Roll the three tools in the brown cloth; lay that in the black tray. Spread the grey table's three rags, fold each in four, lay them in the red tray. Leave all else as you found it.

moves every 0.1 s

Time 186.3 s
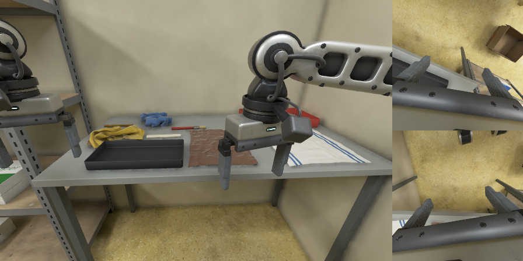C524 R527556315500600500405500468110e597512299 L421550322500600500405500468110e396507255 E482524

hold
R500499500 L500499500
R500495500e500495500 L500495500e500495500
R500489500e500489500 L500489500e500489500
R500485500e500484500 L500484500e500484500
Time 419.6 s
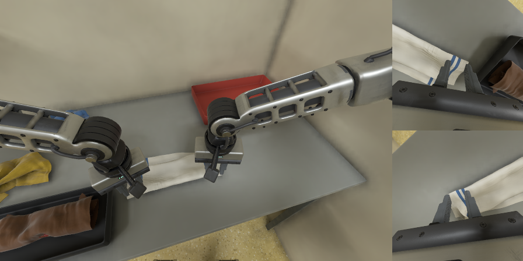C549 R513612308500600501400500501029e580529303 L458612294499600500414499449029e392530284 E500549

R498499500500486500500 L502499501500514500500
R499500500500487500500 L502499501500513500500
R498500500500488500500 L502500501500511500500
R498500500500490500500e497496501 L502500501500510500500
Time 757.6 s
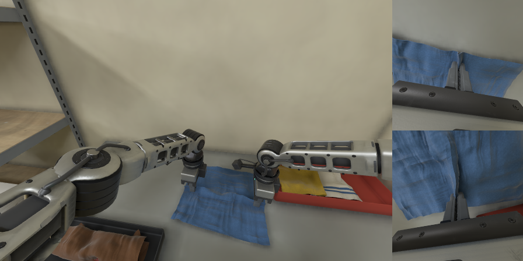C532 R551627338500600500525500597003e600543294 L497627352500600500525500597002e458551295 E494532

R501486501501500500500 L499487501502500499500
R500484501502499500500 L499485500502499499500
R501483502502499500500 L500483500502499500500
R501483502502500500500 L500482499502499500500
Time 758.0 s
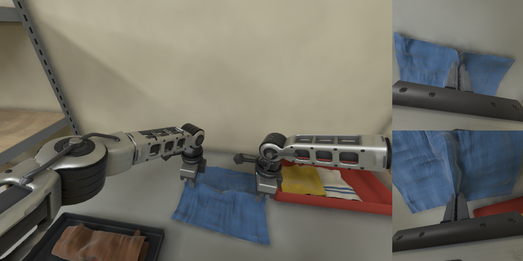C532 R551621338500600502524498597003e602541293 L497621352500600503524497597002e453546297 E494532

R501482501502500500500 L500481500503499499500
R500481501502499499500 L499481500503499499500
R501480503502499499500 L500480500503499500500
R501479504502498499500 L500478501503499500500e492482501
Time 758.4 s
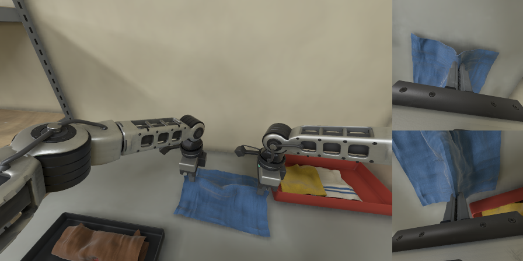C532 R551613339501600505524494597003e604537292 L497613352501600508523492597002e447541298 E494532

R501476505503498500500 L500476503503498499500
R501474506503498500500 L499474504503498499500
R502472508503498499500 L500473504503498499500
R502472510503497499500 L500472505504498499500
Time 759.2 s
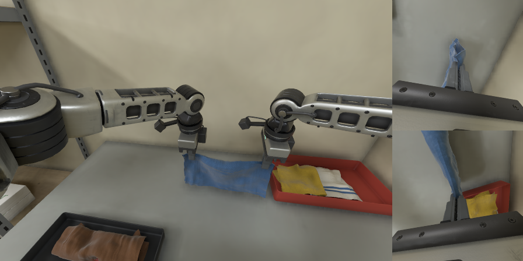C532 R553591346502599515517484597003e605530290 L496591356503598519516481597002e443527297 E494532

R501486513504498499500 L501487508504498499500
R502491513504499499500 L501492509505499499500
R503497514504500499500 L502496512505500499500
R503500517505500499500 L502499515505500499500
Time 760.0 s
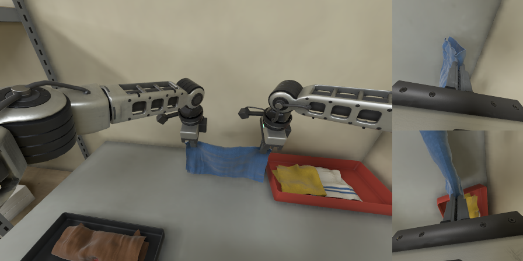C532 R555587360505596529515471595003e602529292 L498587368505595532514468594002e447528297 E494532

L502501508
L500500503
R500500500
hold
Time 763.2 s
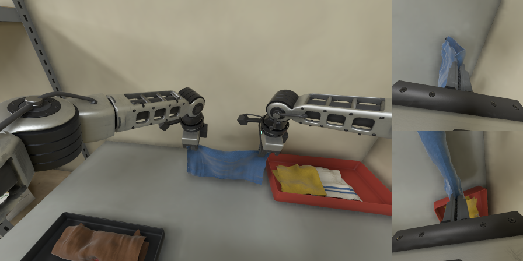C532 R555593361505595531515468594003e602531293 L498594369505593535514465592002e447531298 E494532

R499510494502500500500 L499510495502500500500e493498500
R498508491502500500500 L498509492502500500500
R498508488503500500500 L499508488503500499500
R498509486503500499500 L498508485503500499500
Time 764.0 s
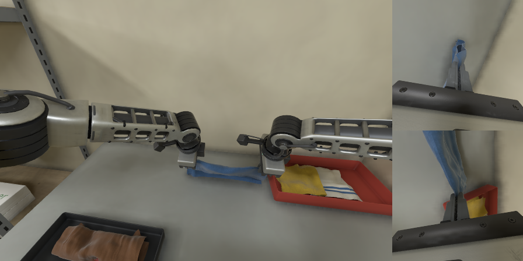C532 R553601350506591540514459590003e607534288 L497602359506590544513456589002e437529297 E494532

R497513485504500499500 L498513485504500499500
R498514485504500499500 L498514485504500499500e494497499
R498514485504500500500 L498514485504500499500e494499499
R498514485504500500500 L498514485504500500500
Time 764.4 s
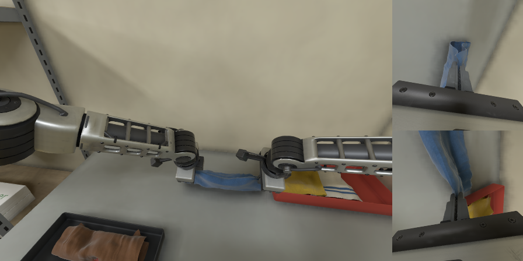C532 R552607343507589546514454588003e609537287 L496607352508587549513451586002e433528297 E494532

R498514485504500499500 L497515485504500500500
R498514486504500499500 L497514486504500499500
R498513486504500499500e499505500 L498513486503500499500
R498513486503500499500 L498512487503500500500
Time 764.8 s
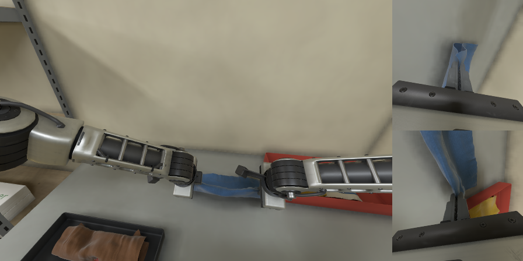C532 R551613337508586551513449585003e610540286 L495613346508584553512446583002e431531296 E494532

R497512487503500500500 L498513487504500500500
R497513487503500500500 L498513487504500499500
R498512488503500499500 L498512488503500499500
R498512488503500499500 L498512488502500500500
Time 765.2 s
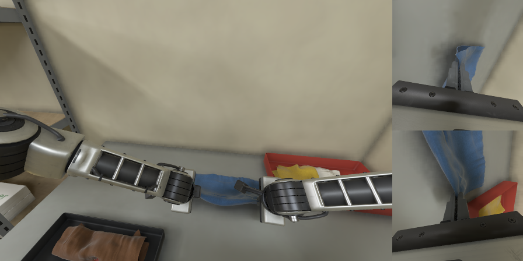C532 R550619332509583554513445582003e610543286 L494619341509581558512442580002e430535296 E494532

R498511488 L498511488502500500500
R498510488502500500500 L498510488502500500500
R498509488502500500500 L498509488502500500500
R498509488502500500500 L498509488502500500500
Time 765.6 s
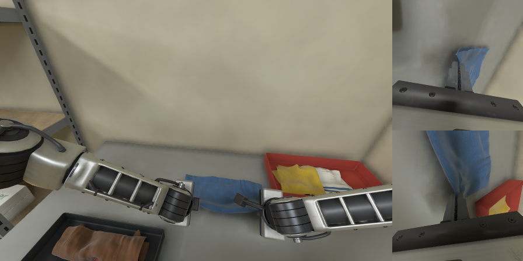C532 R549623327509582557513442581003e609547285 L493623336509580560512439579002e429539296 E494532

R498508489 L498508489
R499506492501500500500 L498506492501500500500e500502500
R499503496 L499503495
R500501498
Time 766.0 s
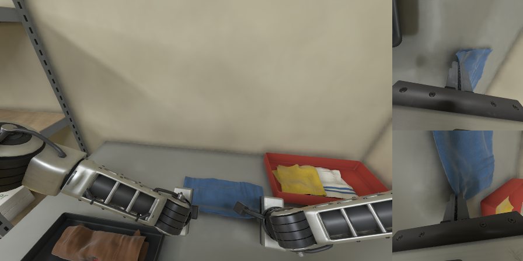C532 R549625324509581558513441580003e609549285 L493625332509579561512439578002e429540296 E494532

hold
hold
R500500500500500500505 L501500501500500500510
L500500500500500500506
R500500500500500499508
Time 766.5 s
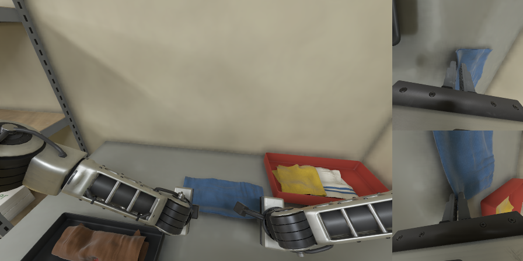C532 R549625324509581558513441580005e609549285 L493625333509579561512439578007e429540296 E494532

R500500499 L500500499500500500507
R500500499500500500500 L500500499
R500500499
R500500499500500500504 L500500500500500500503
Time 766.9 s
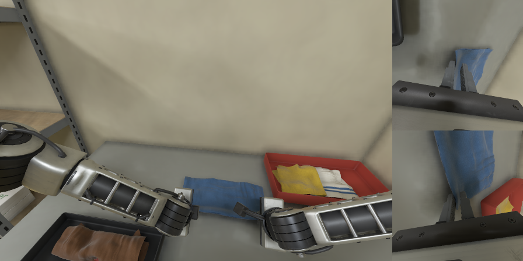C532 R549625324509581558513441580013e609549285 L493625332509579561512439578014e429540296 E494532

L499500499
R500500498
R499499496 L499499496
R499497493499500500500 L499498494
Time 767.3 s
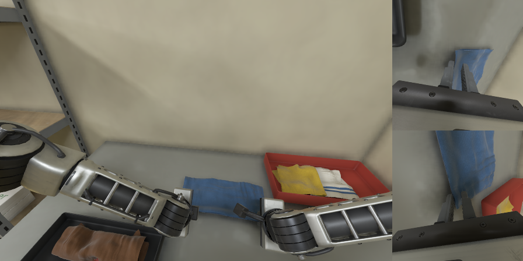C532 R549625323509581558512441580017e609549285 L492625331509579561512439578017e428540296 E494532

R498495491497500501500 L499495491499500500500
R498494489497500501500 L499493490
R498493490496500501500 L499492490498500500500
R499491493496500501503e501491500 L498491492497500500503
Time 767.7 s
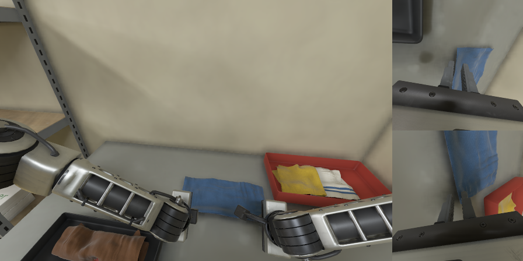C532 R548622318508584554513445583017e610548284 L492622327509580559512440579017e427538296 E494532

R500487497495502501500 L498488494496500501500
R499484499495503502505 L497484496495500501500
R498481502494505504500 L496479497494500501500
R498480502494507505505 L494476499493500501505
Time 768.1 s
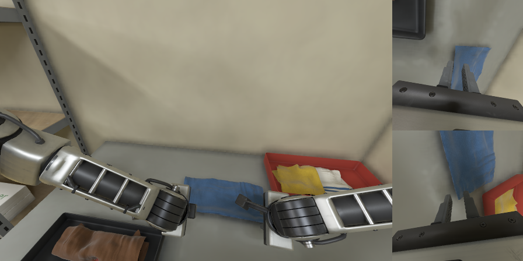C532 R548616318507588547518452586025e611544284 L491615325508584554512446583020e424532295 E494532

R498481503494509505500 L494477499493500501500
R497486503494509505504 L494478500494500501503e493478495
R496491504495510505500 L492482500495500501500e494482495
R496495504496510505503 L491484501496500500500e491486494
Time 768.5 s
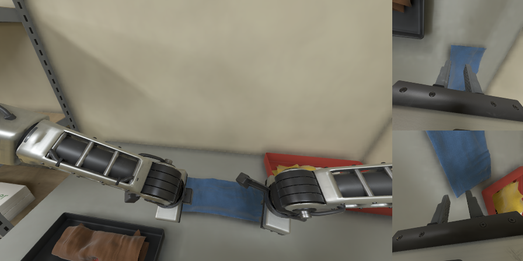C532 R546609319506592539533461586034e611540284 L488606325507589546513454588028e421523293 E494532

R495497505496511505500 L490486502497500500500
R494498506496512506504 L489486502497500499504
R493498507496513506500 L487486502497500499500
R492498508496514506503 L485486502497500499503
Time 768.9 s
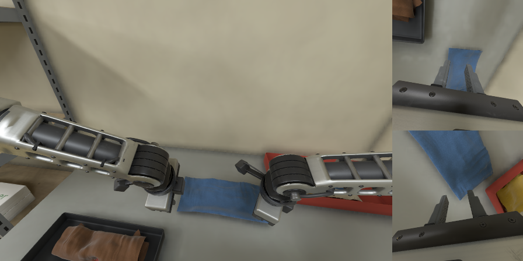C532 R544608321505595532551470581041e609540286 L483600326508591542513458590032e415519289 E494532

R491498509496515505500 L484486503497499498500
R491498509496516505503 L483487503497499498500
R490498510496516505500 L483488503498500498500
R490499511496516505504e490498510 L482488503498500497504
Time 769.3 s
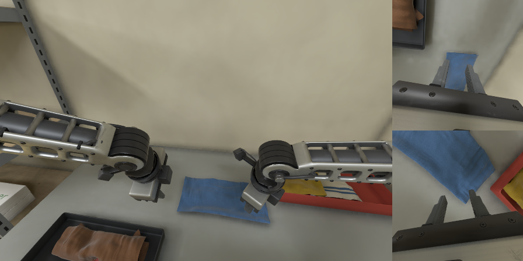C532 R540607325504597525570479568047e605541290 L476594327510592538511461591035e407516285 E494532

R489499511496517505500 L481488503497499497500
R489498511496518505500 L481488503497499497500
R489499511496518504500 L481489503498499497500e483496486
R489499512496517504505 L480490503498500497504
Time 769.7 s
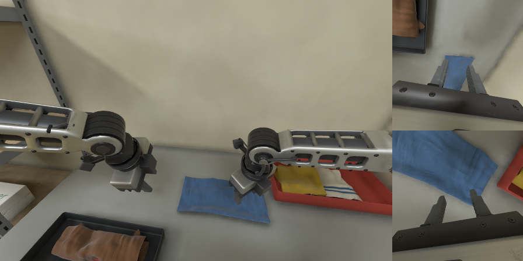C532 R535607330503598518587488549051e600541294 L468589328514593535508464593039e399515278 E494532

R489499512497517504500 L480490503498500497500
R489499512497517503503 L481491503497499497500
R489499511497517503500 L482490503497499497500
R490499511497516503500 L482491503498499497504
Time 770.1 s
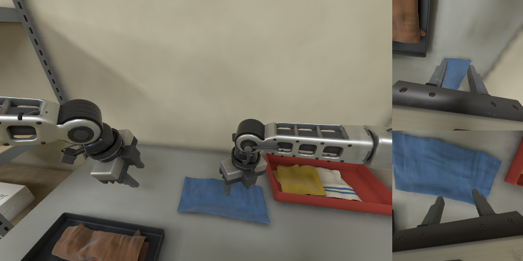C532 R530606335502599513596495526059e594542298 L460585329518593532506467594043e392516272 E494532

R490500510497515502500 L482491503498500498500
R490499510497514502504 L483492503498500498500
R491499510497514502500 L484493503498499498500
R492499509497513501500 L486493502499499497500
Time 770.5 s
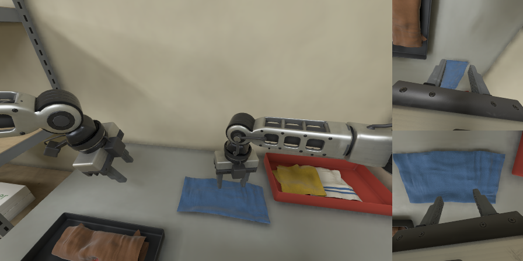C532 R526606339501600508600499504063e589543301 L452582330521593529504469595047e388517267 E494532

R492499508498512501500 L487493502499500498500
R493499507498510501503 L488494502499500498503
R495500506498509501500 L490495502
R495500505499507501500 L492496501499500499500e498496495
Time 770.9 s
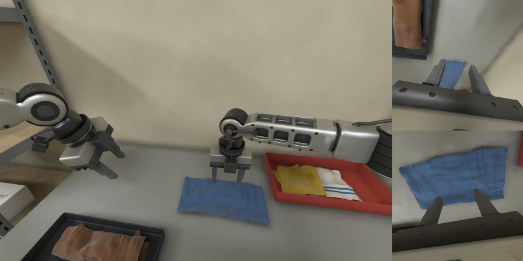C532 R523606342501600504599500489066e585544303 L447579331524593528503470595050e385518264 E494532

R497500503499504500500 L496497501e500497498
hold
R500500500500500500500 L500500500
hold
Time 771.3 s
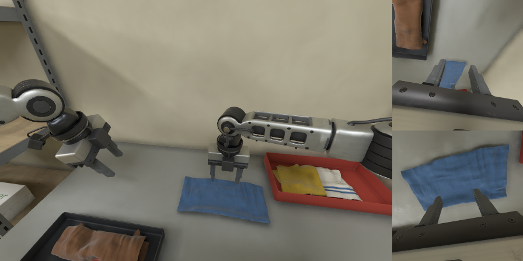C532 R523606343501600503599500485066e583544304 L446578331525593528503471596050e385517263 E494532

R500501500
R500509501
R501519502499500500500
R501527502498500500500
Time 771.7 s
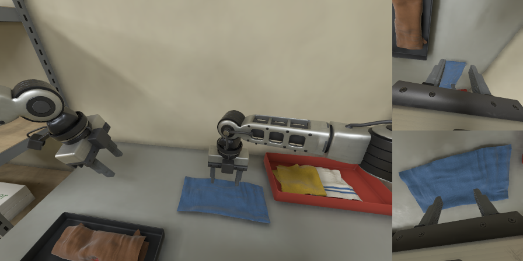C532 R523609344501600503599500485066e583545304 L446578331525593528503471596050e385517263 E494532

R501529502498500501500
R500528502
R500523502499500500500
R500517501
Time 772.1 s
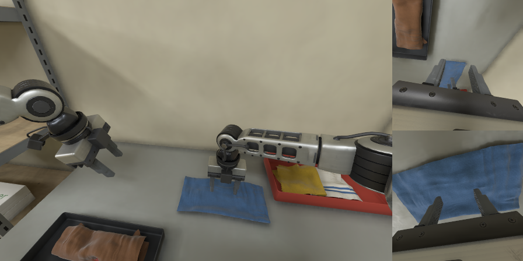C532 R523621344500600500599500485066e581551304 L446578331525593528503471596050e385517263 E494532

R500513500
R500510500
R500508500
R500507500
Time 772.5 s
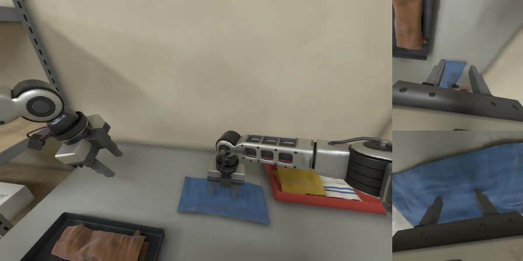C532 R523625344500600500599500485066e580553303 L446578331525593528503471596050e385517263 E494532

R500507500
R500506500
R500504500
hold
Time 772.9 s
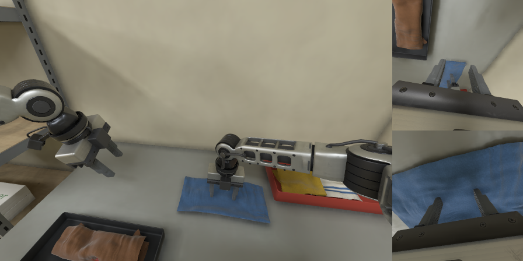C532 R523628345500600500599500485066e579554303 L446578332525593528503471596050e385517263 E494532

R500502500
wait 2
R500502500500500500497
R500502500500500500490
hold
R500502500500500500497
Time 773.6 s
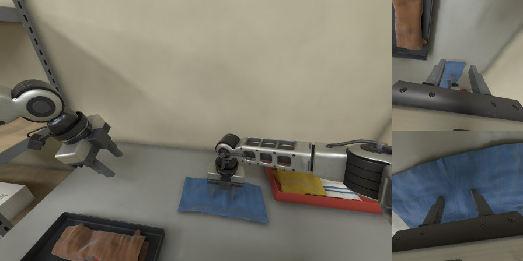C532 R523628345500600500599500485056e579554303 L446578332525593528503471596050e385517263 E494532

hold
R501502499500500500493
hold
R501502500499500500495
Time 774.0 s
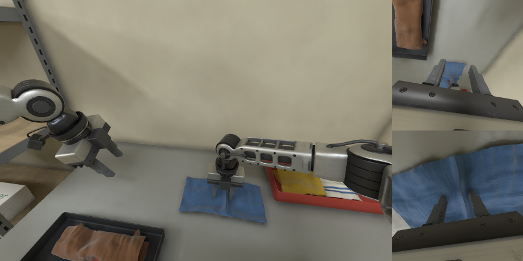C532 R523628344500600500599500485047e580554303 L446578331525593528503471596050e385517263 E494532

hold
R500501500500500500494
hold
R500501500500501500494
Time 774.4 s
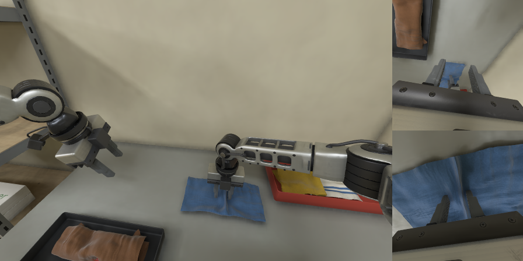C532 R523628345500600500599500485036e579554303 L446578331525593528503471596050e385517263 E494532

hold
R500501499500500500495
hold
R500501500500500500493
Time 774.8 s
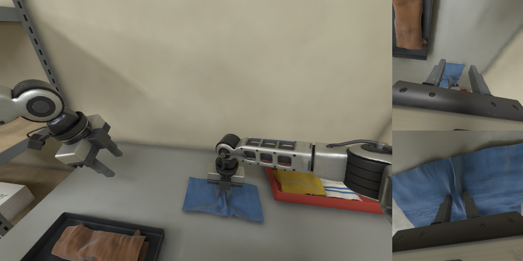C532 R523628344500600500599500485026e579554303 L446578331525593528503471596050e385517263 E494532

hold
R500501500500500500495
hold
R500501500500500500495
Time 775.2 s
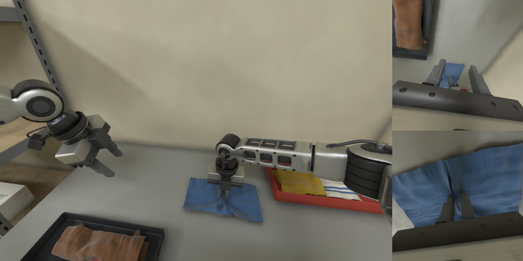C532 R523628344500600500599500485014e579554303 L446578331525593528503471596050e385517263 E494532

hold
R500501500500500500495
R500501500500500500495
hold
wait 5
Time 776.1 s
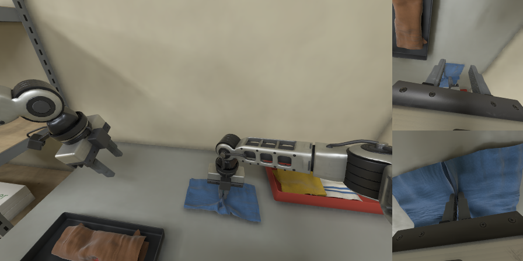C532 R523628344500600500599500485005e579554303 L446578331525593528503471596050e385517263 E494532

R500497500
R500492500
R500488500
R500486500
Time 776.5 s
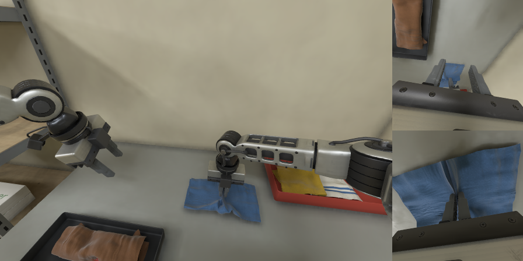C532 R523624344500600500599500485005e580553303 L446578331525593528503471596050e385517263 E494532

R500485500
R500485500
R500485500
R500485500e502490501
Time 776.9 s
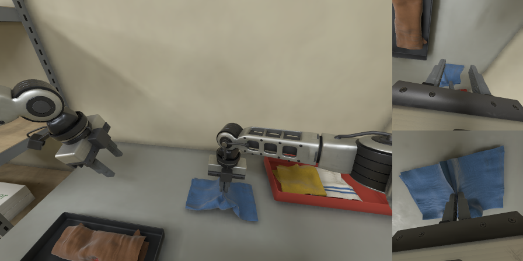C532 R523618344500600500599500485005e581550304 L446578331525593528503471596050e385517263 E494532

R500487500e500490502
R500490500
R500495500
hold
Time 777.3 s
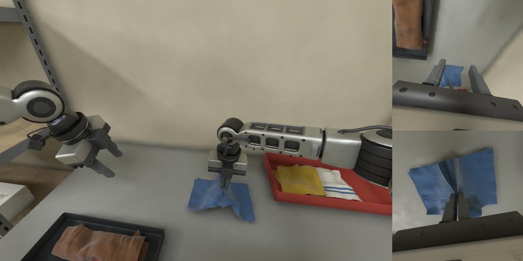C532 R523614344500600500599500485005e582547304 L446578331525593528503471596050e385517263 E494532

hold
R500500500
R500499500
R500495500
R501489501
R501484501
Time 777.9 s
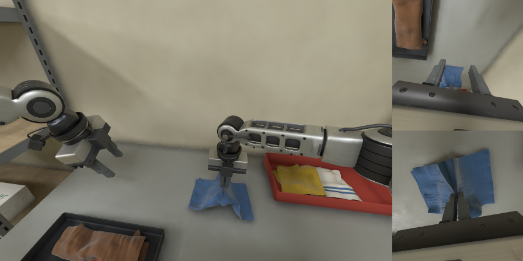C532 R523612344500600500599500485005e582546304 L446578331525593528503471596050e385517263 E494532

R501481501
R501479501
R501477501501500500500
R501476501
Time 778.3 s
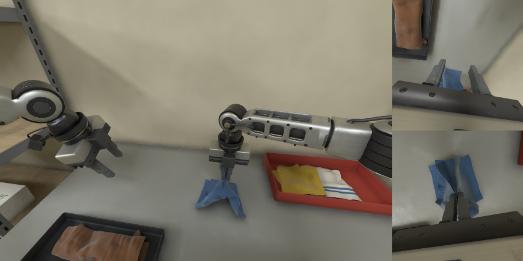C532 R523603345500600501599500485005e583542304 L446578331525593528503471596050e385517263 E494532

R501475502
R501475502500500499500
R501475501501500499500
R501475501
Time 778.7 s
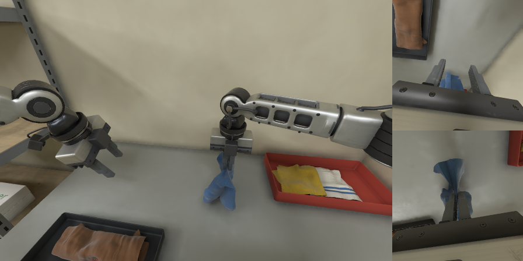C532 R524593345501600502599500485005e583538304 L446578331525593528503471596050e385517263 E494532

R501476501
R501478501
R501481501501500500500
R500483501
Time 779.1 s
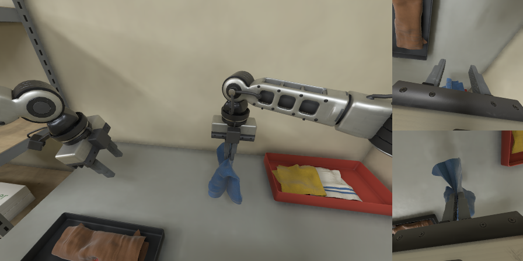C532 R524583346500600503599500485005e584533304 L446578331525593528503471596050e385517263 E494532

R500486501
R500492501
hold
hold
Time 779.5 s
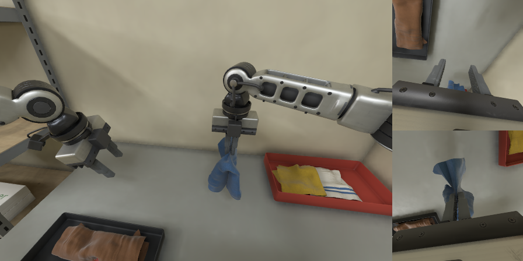C532 R524579346500600503599500485005e583532304 L446578331525593528503471596050e385517263 E494532

hold
hold
hold
hold
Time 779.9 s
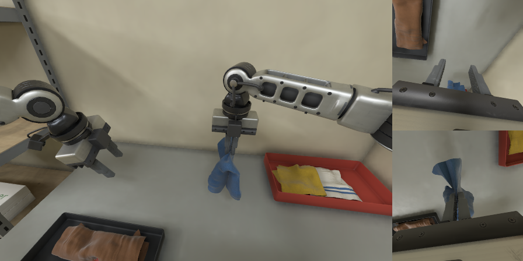C532 R524580346500600503599500485005e583532304 L446578331525593528503471596050e385517263 E494532

hold
hold
hold
hold
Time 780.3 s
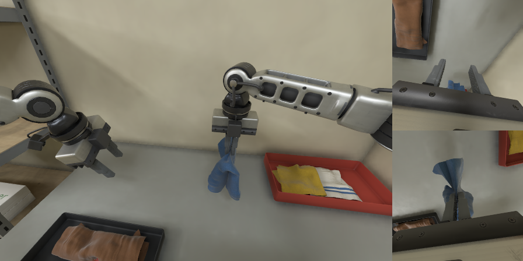C532 R524580346500600503599500485005e583532304 L446578331525593528503471596050e385517263 E494532

hold
hold
hold
hold
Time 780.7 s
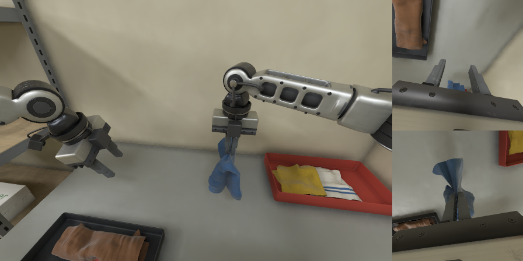C532 R524580346500600503599500485005e583532304 L446578331525593528503471596050e385517263 E494532

hold
hold
hold
R497502509501500501500
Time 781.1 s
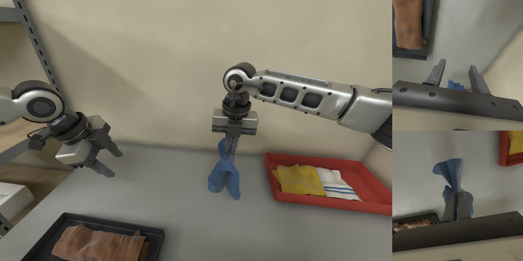C532 R524580346500600503599500485005e583532304 L446578331525593528503471596050e385517263 E494532

R493505519502500502500
R489507526503500503500
R488508530504500504500
R488509532505500505500
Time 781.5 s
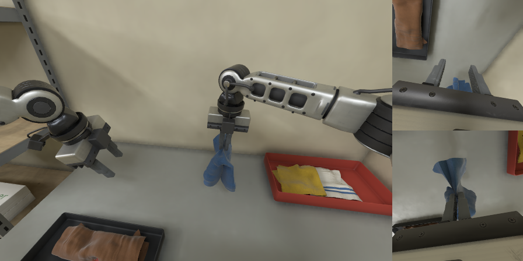C532 R520582356496600507599505485005e578533306 L446578331525593528503471596050e385517263 E494532

R489510531505500505500
R492510527504500505500
R495510523503500505500
R500512518502500506500
